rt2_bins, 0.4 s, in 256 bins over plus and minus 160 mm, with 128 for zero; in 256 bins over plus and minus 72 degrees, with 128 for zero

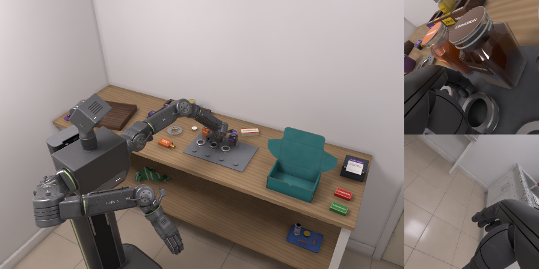R 575 -65 311, 0 0 -100, 100 0 0, 81, tips 13 -10 103, 18 89 104, 3 90 105, -11 90 102, -24 88 86. L 119 755 25, 0 0 -100, 95 -32 0, 65, tips 13 0 105, 20 -78 105, 5 -78 105, -8 -34 55, -18 -33 50. Base. Camera 1184 -586 1348, -53 61 -59, 77 64 -2

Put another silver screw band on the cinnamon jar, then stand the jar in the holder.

0 128 128 128 128 128 128 0 128 128 128 128 128 128 128 128 128 128 128 128 128 128 128 128 128 127 128 128 128 95 128 124 128 128 133 128 128 133 128 128 128 128 128 128 128 128 128 128
